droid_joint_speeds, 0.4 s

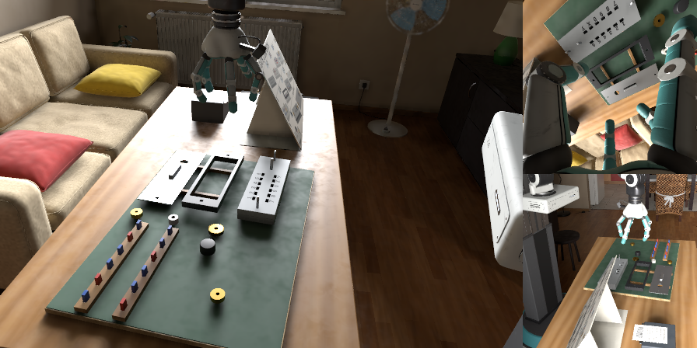R joints 14 46 73 0 61 -29, 699 -157 254, 0 -1 -100, 96 27 0, 99, tips 0 -61 146, 110 -36 132, 33 45 146, -33 45 147, -110 -36 132. Torso joints 805. Base. Camera 300 638 591, 30 -79 -53, -92 -38 5

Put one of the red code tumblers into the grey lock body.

[-0.41, 0.06, 0.03, -0.01, -0.10, 0.52, 0.53, 0.000, 0.027, 0.000, 0.000, 0.000, 0.000, -0.010, -0.014, 0.000, 0.010, -0.014, 0.000, 0.000, 0.000, 0.000, 0.000, 0.000, 0.000, 0.000]
